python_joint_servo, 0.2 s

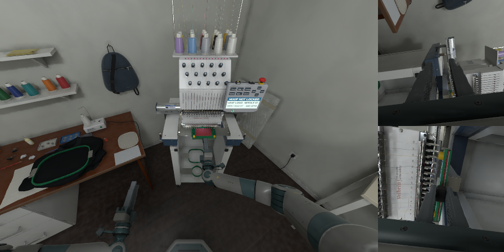R joints 34 23 -81 81 -60 -65 23, 718 -111 178, 100 0 0, 0 0 -100, 19. L joints 10 52 -89 110 -81 -84 32, 421 289 164, 100 0 0, 0 1 100, 35. Torso joints 938. Base. Head 0 43. Camera 134 1 869, 73 0 -68, 0 -100 0
right.servo_j([0.596, 0.401, -1.416, 1.412, -1.050, -1.135, 0.400])
right.gripper.move(0.019)
left.servo_j([0.174, 0.904, -1.553, 1.917, -1.414, -1.464, 0.555])
left.gripper.move(0.035)
torso.move(0.938)
base.move(0.000, 0.000, 0.000)
head.move(-0.001, 0.750)

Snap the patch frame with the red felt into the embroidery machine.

right.servo_j([0.615, 0.383, -1.407, 1.360, -1.046, -1.107, 0.419])
right.gripper.move(0.000)
left.servo_j([0.175, 0.904, -1.553, 1.916, -1.413, -1.463, 0.555])
